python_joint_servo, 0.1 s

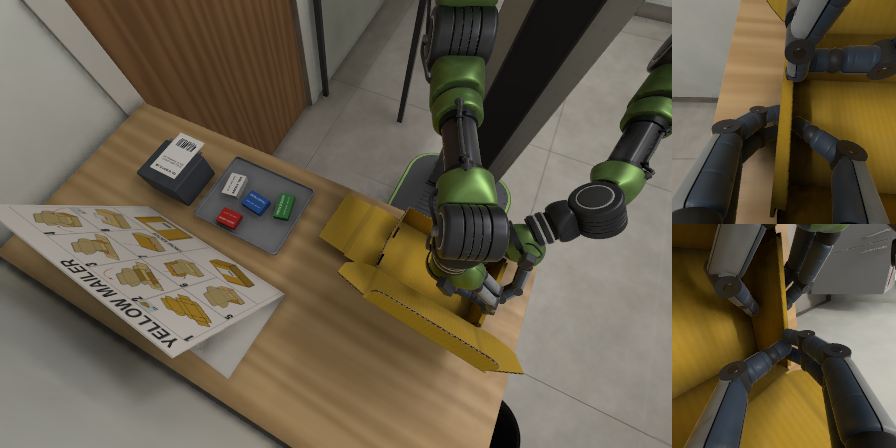R joints -24 23 70 2 -92 -64, 565 90 79, 2 68 -74, 3 73 68, 0, tips 0 0 144, 12 6 147, -12 8 147. L joints -8 -13 95 51 -47 54, 524 106 28, 72 -1 -69, -3 -100 -2, 5, tips 0 15 144, 12 -8 146, -12 -7 144. Torso joints 718. Base. Camera 772 -69 670, -34 -24 -91, -49 87 -5
right.servo_j([-0.413, 0.403, 1.223, 0.043, -1.608, -1.122])
right.gripper.move(0.000)
right.move_thumb(0.000, 0.000, 0.144)
right.move_index(0.012, 0.006, 0.147)
right.move_middle(-0.012, 0.008, 0.147)
left.servo_j([-0.144, -0.224, 1.664, 0.896, -0.816, 0.941])
left.gripper.move(0.005)
left.move_thumb(0.000, 0.015, 0.144)
left.move_index(0.012, -0.008, 0.146)
left.move_middle(-0.012, -0.007, 0.144)
torso.move(0.718)
base.move(0.000, 0.000, 0.000)

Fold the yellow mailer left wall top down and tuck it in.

right.servo_j([-0.444, 0.422, 1.241, -0.013, -1.669, -1.095])
right.move_thumb(0.000, 0.001, 0.143)
right.move_index(0.012, -0.002, 0.145)
right.move_middle(-0.012, 0.004, 0.145)
left.servo_j([-0.145, -0.223, 1.659, 0.896, -0.815, 0.939])
left.gripper.move(0.001)
left.move_thumb(0.000, 0.011, 0.142)
left.move_index(0.012, 0.000, 0.143)
left.move_middle(-0.012, -0.004, 0.143)
base.move(0.000, 0.000, 0.001)
